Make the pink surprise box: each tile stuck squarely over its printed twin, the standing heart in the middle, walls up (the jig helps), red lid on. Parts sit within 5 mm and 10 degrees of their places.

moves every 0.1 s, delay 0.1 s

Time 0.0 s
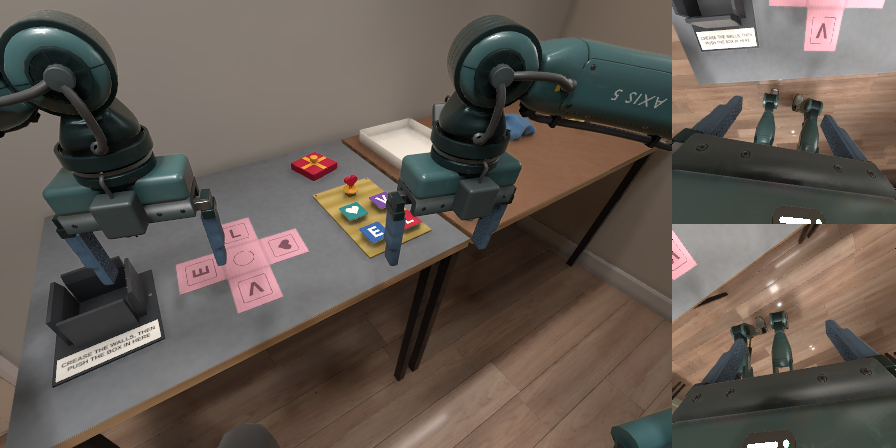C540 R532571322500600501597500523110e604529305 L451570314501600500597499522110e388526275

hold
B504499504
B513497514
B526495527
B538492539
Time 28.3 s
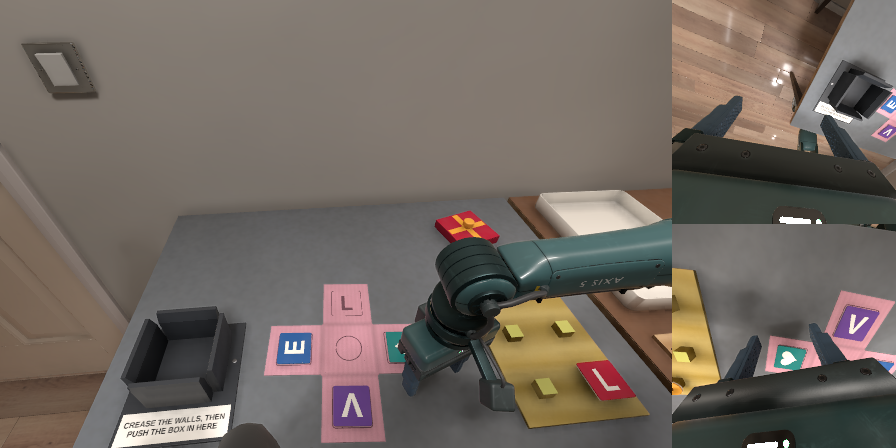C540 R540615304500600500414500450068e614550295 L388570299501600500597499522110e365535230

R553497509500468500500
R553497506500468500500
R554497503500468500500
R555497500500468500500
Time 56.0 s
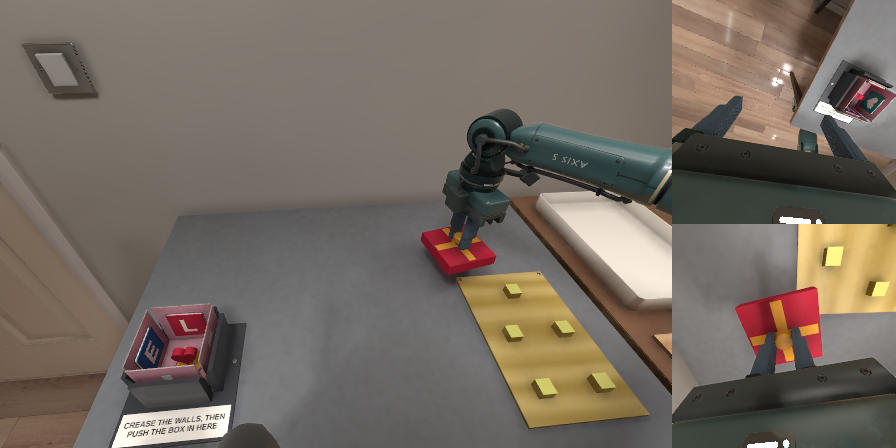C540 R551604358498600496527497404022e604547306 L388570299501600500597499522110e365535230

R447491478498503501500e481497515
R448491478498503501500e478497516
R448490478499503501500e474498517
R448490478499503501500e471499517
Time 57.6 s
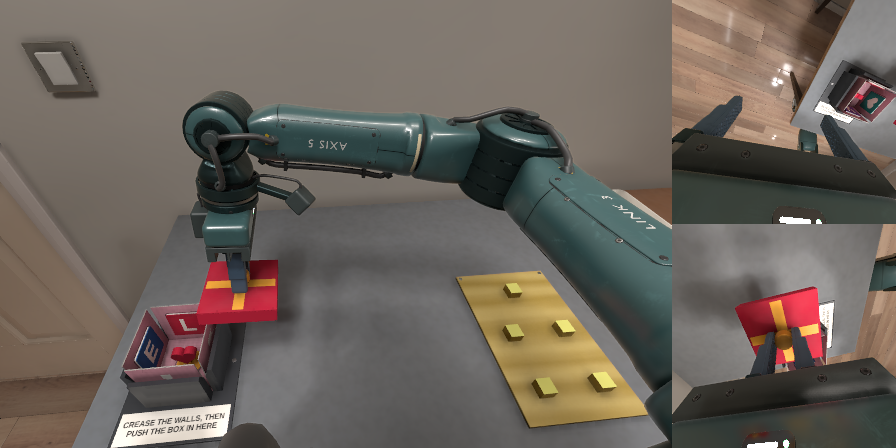C540 R461587321492599489512490401022e537541323 L388569299501600500597499522110e365535230

R454499481499503502500
R469508487
R485516494
R496513499
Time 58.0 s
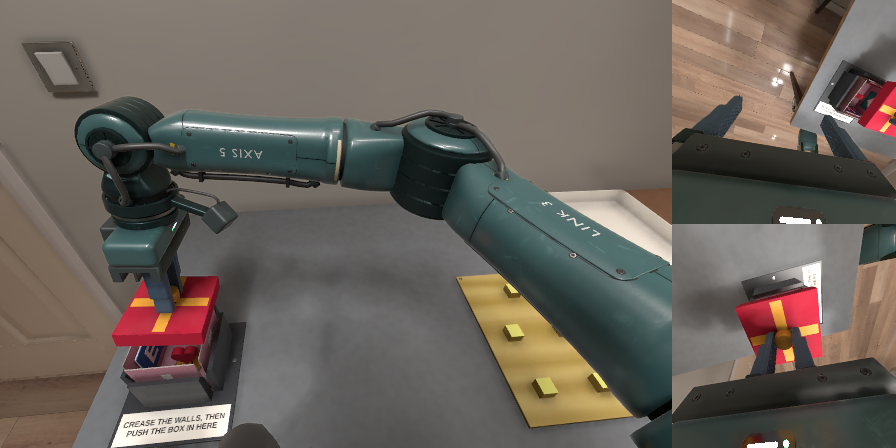C540 R443589314490599488509489401022e524542319 L388570299501600500597499522110e365535230

R500506500
hold
hold
hold
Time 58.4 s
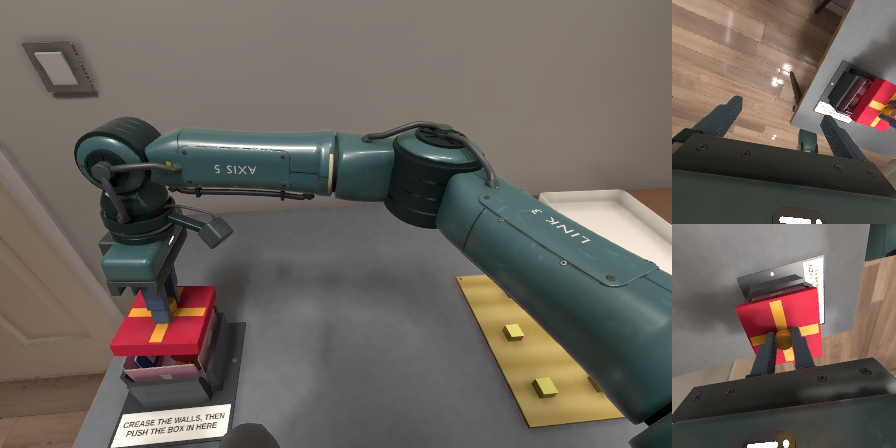C540 R443591314490599488509489401022e524543319 L388570299501600500597499522110e365535230

R500506501
R500512501499500501500
R500510499
R499504498
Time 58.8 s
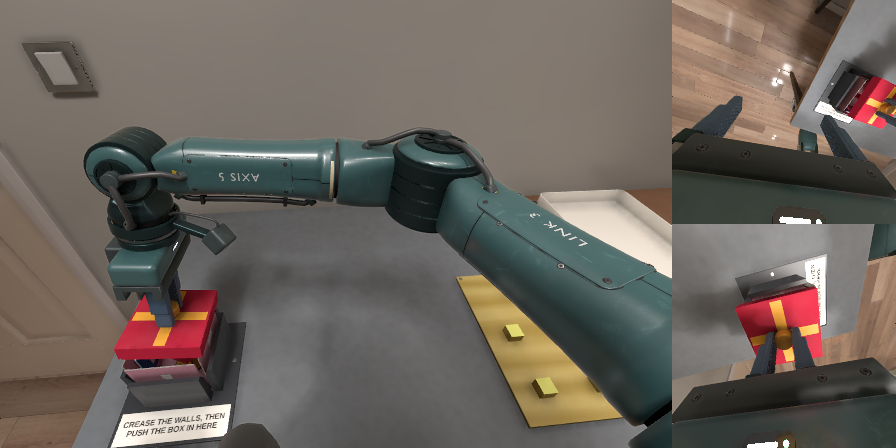C540 R443594314489599487509488401022e524545319 L388570299501600500597499522110e365535230

R497501496
R495501495502500499500
R496502496506500495500
R498504497509500492500
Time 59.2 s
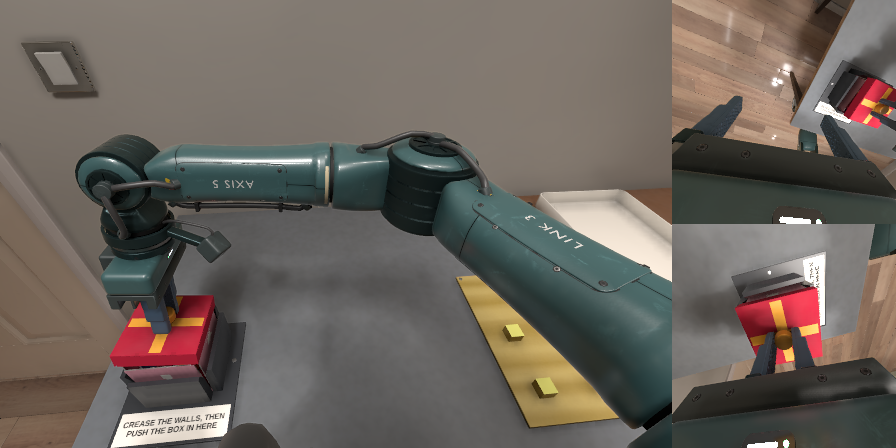C540 R442595312494600493508493401022e521544318 L388569299501600500597499522110e365535230

R499508499508500493500
R501510501505500496500
R501511501
R501511500
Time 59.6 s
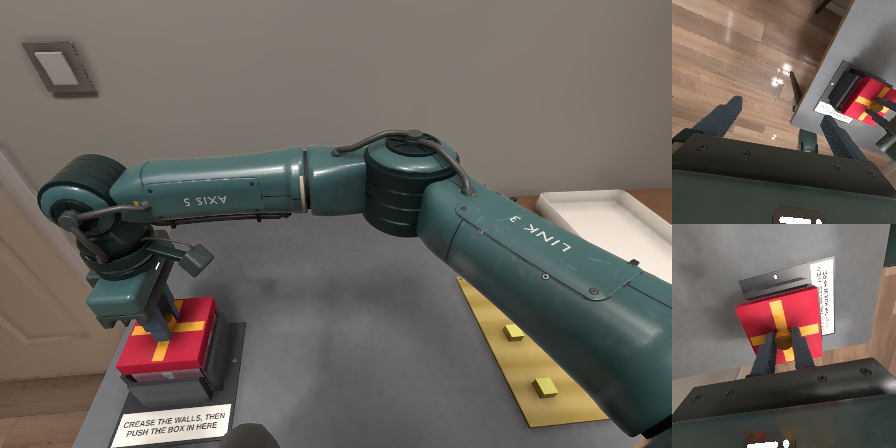C540 R442599313499600499508499400022e517543316 L388569299501600500597499522110e365535230

R500508500
R500506500
hold
hold
R500507500500500500510
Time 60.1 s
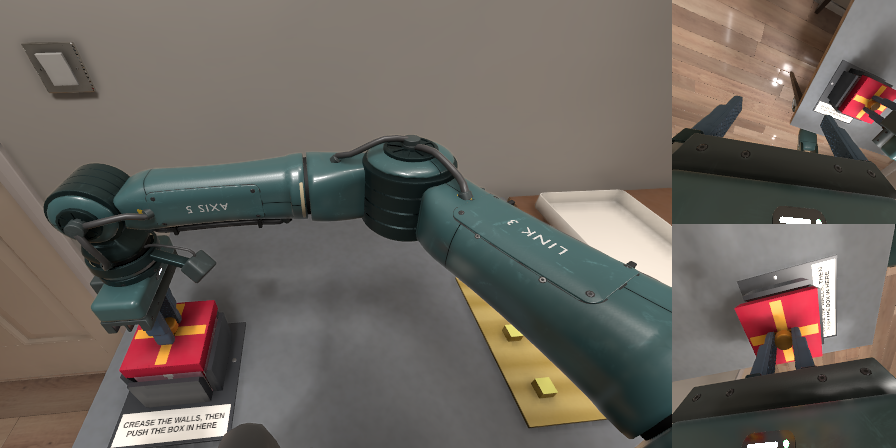C540 R442600313499600499508499400022e517544316 L388570299501600500597499522110e365535230

hold
R500505501
hold
R501500502
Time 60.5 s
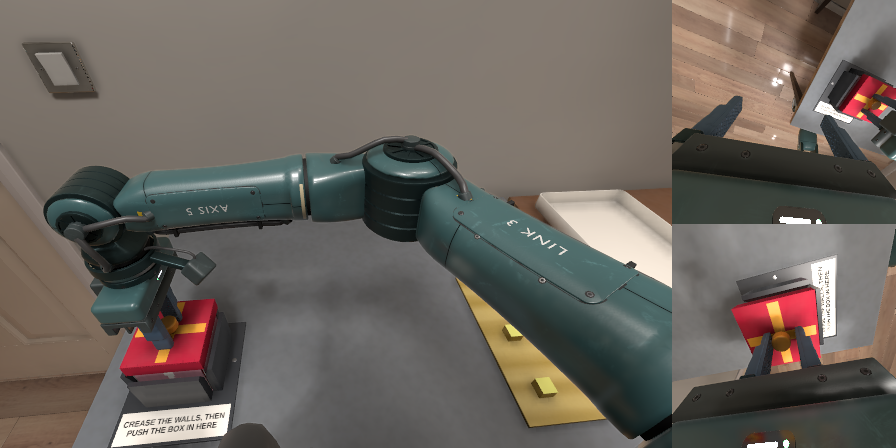C540 R441600312499600499508500400031e517544316 L388569299501600500597499522110e365535230

R501493502
R501479501500500500538
R503463500
R513461501
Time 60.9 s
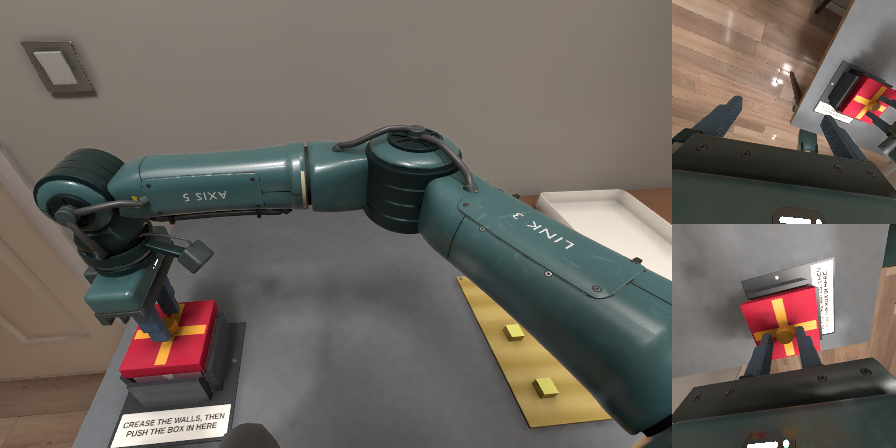C540 R442591313499600500508500400042e518539316 L388569299501600500597499522110e365535230

R528467503
R539476504
R544482504
R538488503
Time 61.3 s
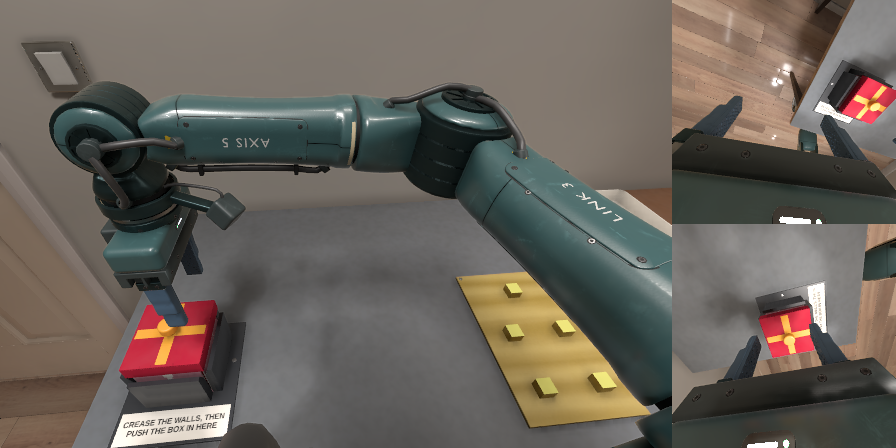C540 R458580314499600500508500400070e533534322 L388569299501600500597499522110e365535230

R527492502
R516495501
hold
hold
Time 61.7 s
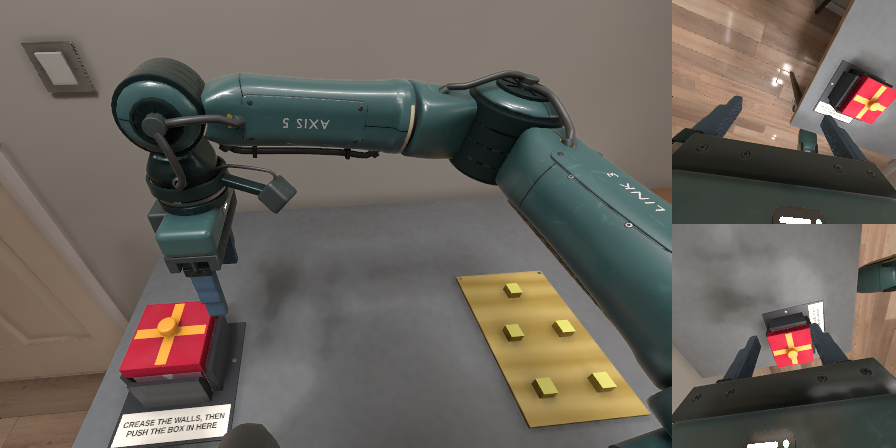C540 R466577314499600500508500400070e540533323 L388569299501600500597499522110e365535230

hold
hold
hold
hold
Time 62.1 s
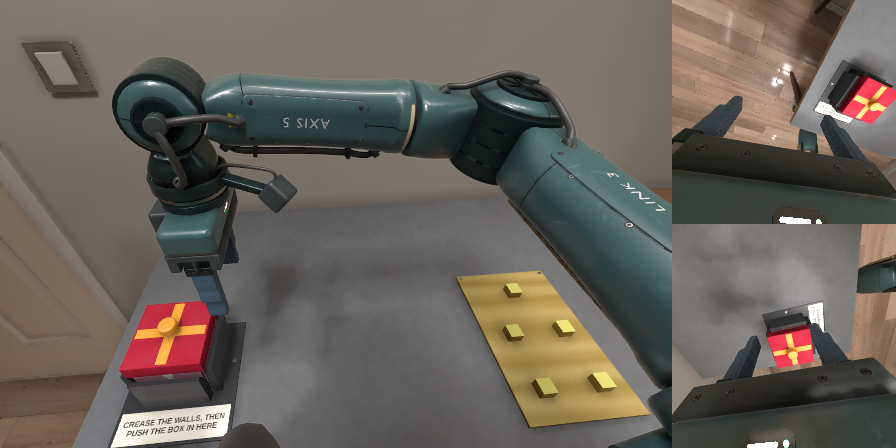C540 R466577314499600500508500400070e540533323 L388569299501600500597499522110e365535230

hold
hold
hold
hold
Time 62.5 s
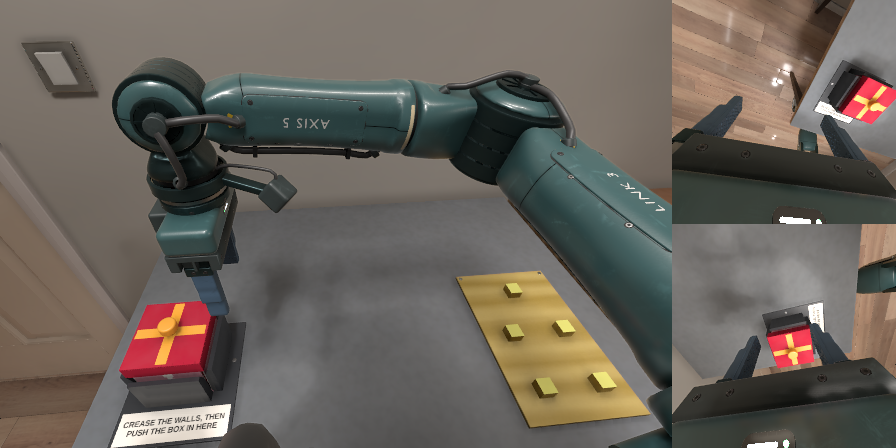C540 R466577314499600500508500400070e540533323 L388569299501600500597499522110e365535230

hold
hold
hold
hold
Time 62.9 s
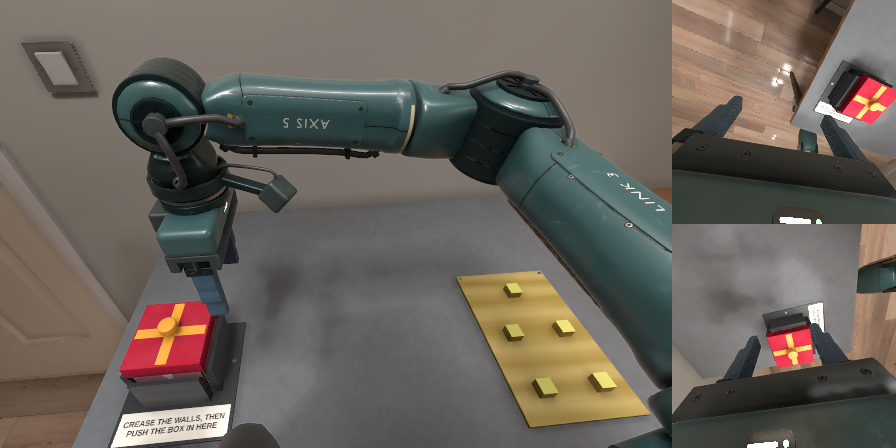C540 R466577314499600500508500400070e540533323 L388569299501600500597499522110e365535230

done
